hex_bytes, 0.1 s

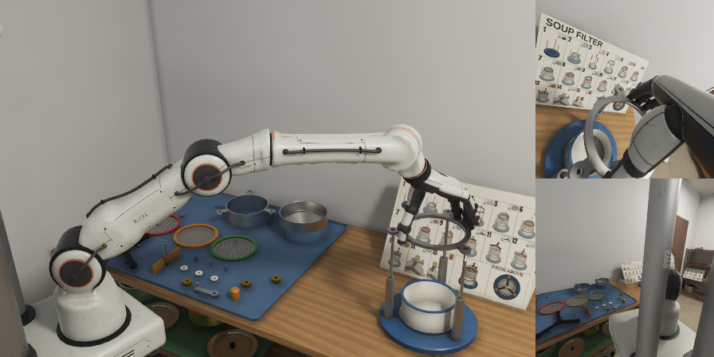R 373 753 1279, 1 100 2, 89 -2 46, 136, tips 22 -25 171, 30 156 172, 5 157 176, -18 152 172, -40 147 146. Base. Camera 1036, -2 42 91, 100 4 0

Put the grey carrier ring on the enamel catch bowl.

7FF80481A800800800000800800800800800800800800800800800800800800800800800800
